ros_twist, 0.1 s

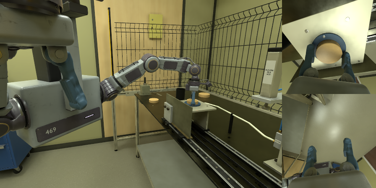R 450 -238 1241, 0 0 -100, 0 -100 0, 72. L 377 568 1035, 0 0 -100, 34 -94 0, 72. Base. Camera 621 -296 1294, -56 79 -25, 82 58 -1

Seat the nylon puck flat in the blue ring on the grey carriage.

right_twist: {linear: {x: 0.000, y: 0.000, z: 0.000}, angular: {x: 0.00, y: 0.00, z: 0.00}}
right_gripper: {position: 0.072}
left_twist: {linear: {x: 0.000, y: 0.000, z: 0.070}, angular: {x: 0.00, y: 0.00, z: 0.00}}
left_gripper: {position: 0.072}
cmd_vel: {linear: {x: 0.000, y: 0.000}, angular: {z: 0.00}}
